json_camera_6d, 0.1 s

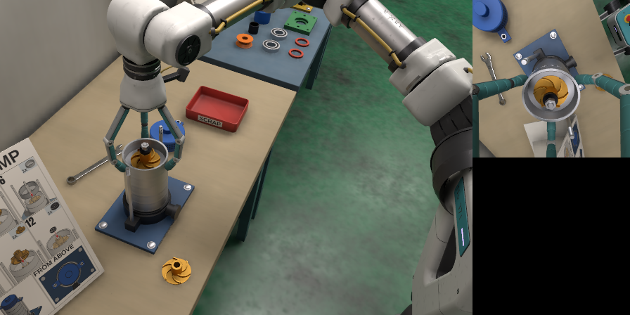R -179 -1 851, -12 69 71, 16 72 -68, 83, tips 0 -48 199, 42 24 199, -42 24 199. Base. Camera 1573, 12 -69 -71
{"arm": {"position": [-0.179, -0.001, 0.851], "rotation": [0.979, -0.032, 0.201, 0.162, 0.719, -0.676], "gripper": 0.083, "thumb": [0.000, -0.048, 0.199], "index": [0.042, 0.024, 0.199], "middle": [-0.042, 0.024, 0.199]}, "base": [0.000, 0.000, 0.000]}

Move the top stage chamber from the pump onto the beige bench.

{"arm": {"position": [-0.178, -0.003, 0.848], "rotation": [0.979, -0.032, 0.201, 0.162, 0.718, -0.676], "gripper": 0.067, "thumb": [0.000, -0.027, 0.196], "index": [0.015, 0.008, 0.194], "middle": [-0.016, 0.009, 0.194]}, "base": [0.000, 0.000, 0.000]}
